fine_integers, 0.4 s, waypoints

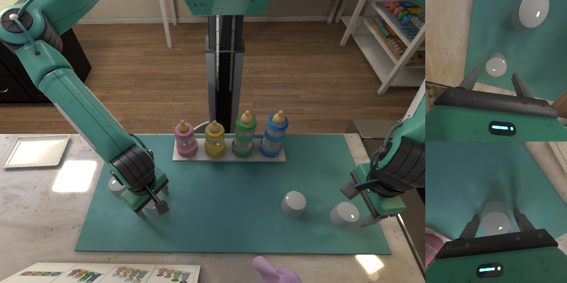R 647 -213 29, -1 -1 -100, 79 -61 0, 78. L 676 315 90, 0 0 -100, -99 -13 -1, 77. Base. Camera 905 -28 668, -60 -3 -80, -2 100 -2
64662,-21267,2919,28188,13833,-145,7843,67603,31534,8972,-23521,20742,-25,7650,0,0,0

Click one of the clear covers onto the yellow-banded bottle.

64616,-21278,2215,28182,13792,-66,7843,67671,31624,8909,-23497,20727,-97,7650,20,21,-4
